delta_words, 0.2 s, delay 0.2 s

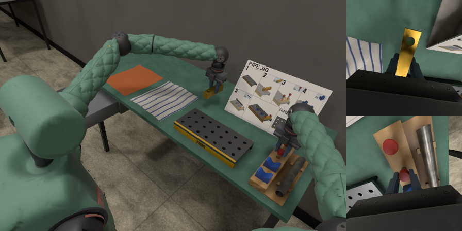R 496 728 645, 0 100 0, 61 0 -79, 27. L 256 701 1068, 0 100 0, 68 0 -73, 30. Base. Camera 1665, 2 64 76, 100 -4 0

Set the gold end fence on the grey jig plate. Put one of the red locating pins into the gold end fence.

R right 0 tipaway 0 close 27 L right 21 up 1 near 101 ccw 1 close 30 B500500500
